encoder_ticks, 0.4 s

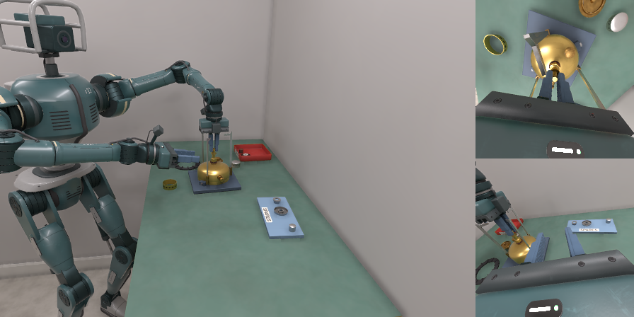R joints 89 25 -102 98 -3 -19 -85, 561 98 202, 58 79 -21, 81 -59 0, 40. L joints 118 50 -125 89 -72 78 169, 502 314 151, 0 0 -100, 68 73 0, 10. Torso joints 408. Base. Camera 1127 -662 590, -43 82 -38, 88 48 4
3058,2331,882,3164,2009,1826,1078,40,3396,2614,626,3066,1233,2939,3975,10,408,0,0,2048

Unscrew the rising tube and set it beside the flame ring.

3058,2331,882,3164,2009,1826,1078,40,3381,2619,649,3067,1221,2950,3774,25,408,0,0,2048
